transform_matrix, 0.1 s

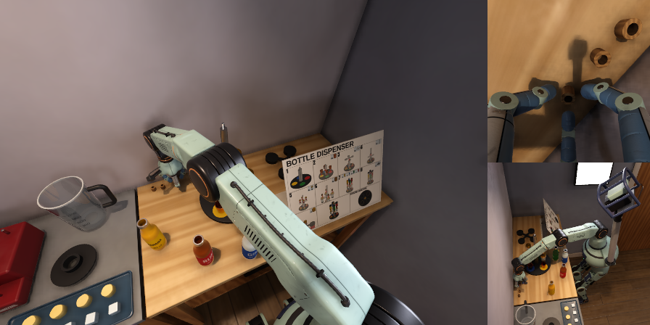R 646 244 29, 6 0 -100, 100 5 6, 36, tips 0 -26 146, 22 13 147, -23 13 147. Base. Camera 46 179 712, 63 -26 -73, -39 -92 0
matrix: -0.047 0.997 0.056 0.646 0.999 0.047 0.001 0.244 -0.002 0.056 -0.998 0.029; gripper: 0.036; thumb: 0.000 -0.026 0.146; index: 0.022 0.013 0.147; middle: -0.023 0.013 0.147
base: 0.000 0.000 0.000

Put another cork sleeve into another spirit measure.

matrix: -0.047 0.997 0.058 0.646 0.999 0.047 0.001 0.243 -0.001 0.058 -0.998 0.020
